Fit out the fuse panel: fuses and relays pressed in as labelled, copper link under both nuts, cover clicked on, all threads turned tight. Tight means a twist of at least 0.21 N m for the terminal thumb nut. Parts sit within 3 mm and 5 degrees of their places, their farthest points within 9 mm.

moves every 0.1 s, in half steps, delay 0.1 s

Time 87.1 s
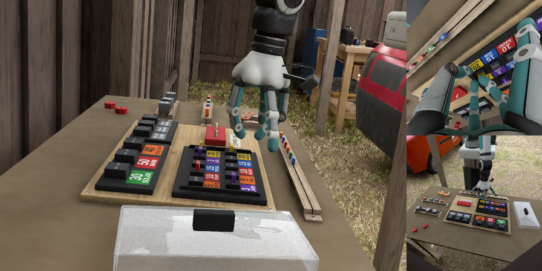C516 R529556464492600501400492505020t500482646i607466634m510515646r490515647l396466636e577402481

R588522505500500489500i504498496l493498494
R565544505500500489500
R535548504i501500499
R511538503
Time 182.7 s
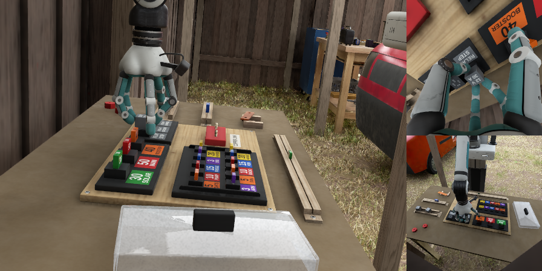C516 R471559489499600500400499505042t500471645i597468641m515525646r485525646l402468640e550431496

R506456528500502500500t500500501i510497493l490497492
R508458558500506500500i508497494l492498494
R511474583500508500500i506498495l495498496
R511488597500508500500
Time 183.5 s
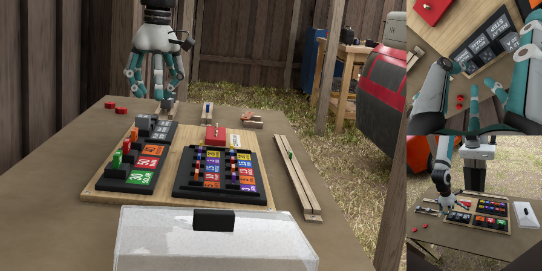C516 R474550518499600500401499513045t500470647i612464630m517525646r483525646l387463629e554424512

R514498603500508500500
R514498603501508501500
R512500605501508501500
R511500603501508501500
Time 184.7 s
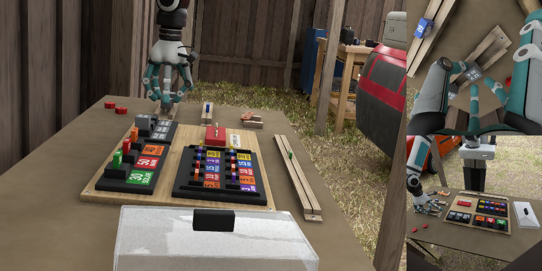C516 R478564563499600501403499525045t500470647i612464630m517525646r483525646l387463629e553437534

hold
R501500499
hold
hold
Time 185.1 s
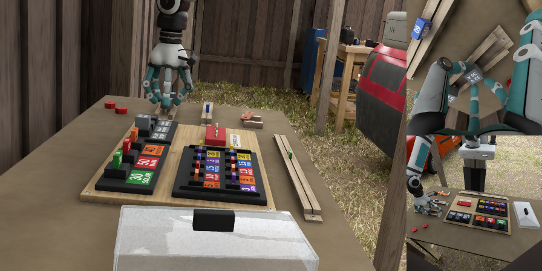C516 R479564563499600501403498525045t500470647i612464630m517525646r483525646l387463629e553437533

hold
hold
hold
R503498497
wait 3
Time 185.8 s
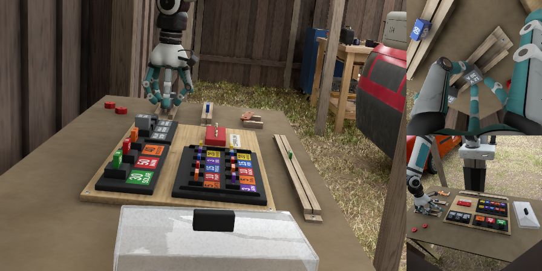C516 R479564563499600501403498525045t500470647i612464630m517525646r483525646l387463629e553437533

R504498499499498501500t500504500m499497500r501497500
R507498499499496501500t500505500m498496500r502496500
Rt500505500
R503498500500498500500t500505500m497496500r503496500
Rt500505500m497496500r503496500
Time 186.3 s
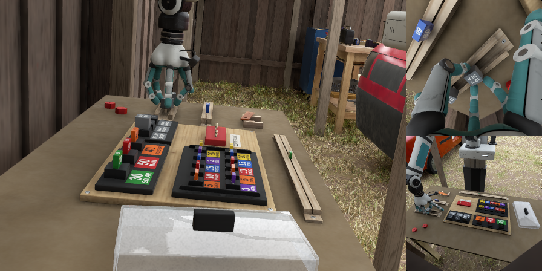C516 R479564563498600500403498523037t500474647i612464630m516522646r484522646l387463629e554436533

Rt500505500m497496500
R501498499t500501500m497496500r503496500
Rt500507496m497495497r503495497
Rt500520489i498500501m490486491r510486491l503501502
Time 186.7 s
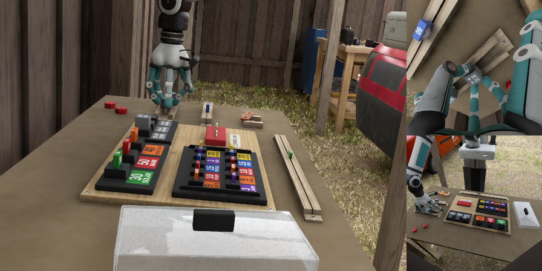C516 R479564562498600500403498523030t500477647i612464630m513519647r486519647l387463629e553436533

Rt500531479i495501504m485478483r515479483l506502505
R503492500t500533476i493502506m484476481r516477482l506502505
R503486500t500532477i494502505m485476482l506502505
R503470500i496502503l506502505
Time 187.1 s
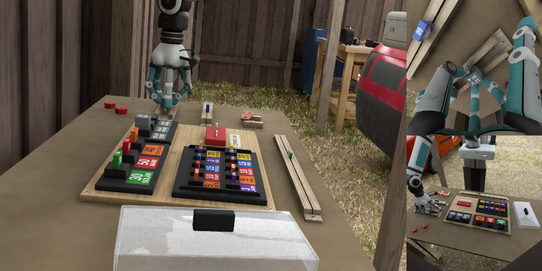C516 R479563562498600500403498523026t500480646i604466637m511518645r489518645l394465635e554435533

R501456496r513476483l506502505
R500440480500498500500i498501502l506502504
R497436458500496500500i497501502m487475483l506502504
R492454428500494500500
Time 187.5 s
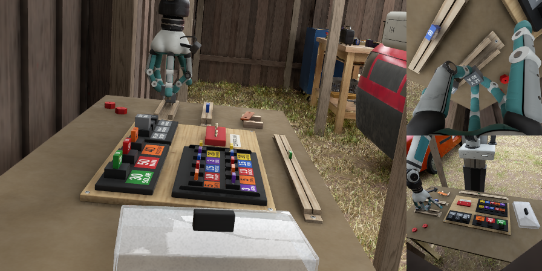C516 R479552558498600500402498522026t500480646i601467639m511518645r489518645l401468640e557428530

R488480404499492499500i499500501r512475483l506502503
R487496393499492499500
R487498393500492500500
R489498391500490500500t500531478m488475483l505502502
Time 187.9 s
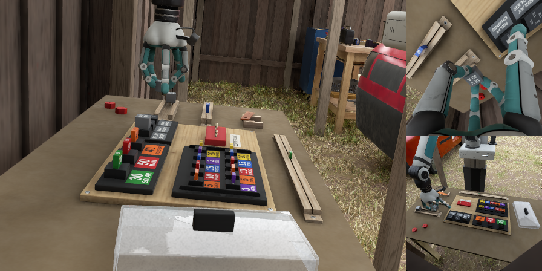C516 R476550537498600500401498516026t500480646i598468642m511518645r489518645l407470643e555424519

R489498391499490499500
R490498393499492499500
R489500397499492499500
R489506405499490499500m489474483r511475484l501500501
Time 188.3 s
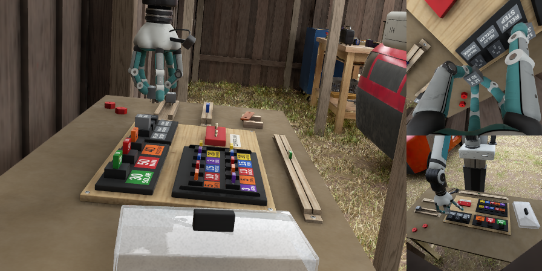C516 R473550514500600500400499509026t500480646i598468641m511518645r489518645l410471644e554424508

R491514421499492499500
R497522452500494500500
R500526480
R501518499r510474484
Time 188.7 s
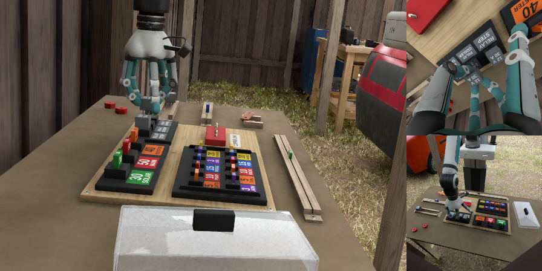C516 R472555502500600501400500505026t500480646i598468641m511518645r489518645l411471645e551428502

R500506503
hold
hold
Rm490474483r510474483
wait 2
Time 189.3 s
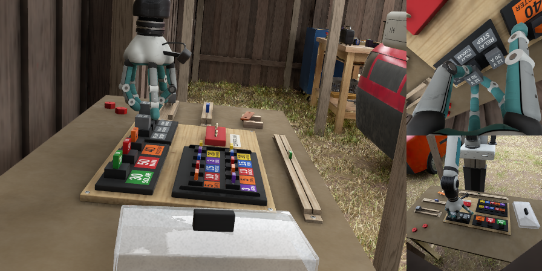C516 R471556502500600500400500505026t500479646i598468641m511518645r489517645l411471645e551429503

hold
R503498503
Rm491474483r509474483
R503498503
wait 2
R504502501
R504506501m492474484r508474484
R503508500
